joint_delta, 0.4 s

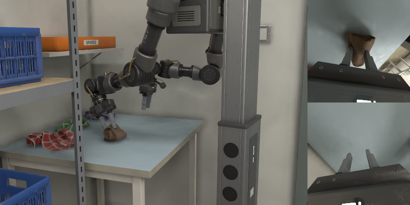R joints 2 -2 -12 100 -38 -93 41, 424 -128 881, 17 3 -98, -16 99 0, 42. L joints 22 -6 -15 59 11 -109 107, 436 157 831, -45 7 -89, -88 -23 42, 34. Torso joints 945. Base. Camera -557 1397 1236, 51 -84 -18, -85 -52 -1

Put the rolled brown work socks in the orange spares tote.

L505504497511501502500500 B500500500
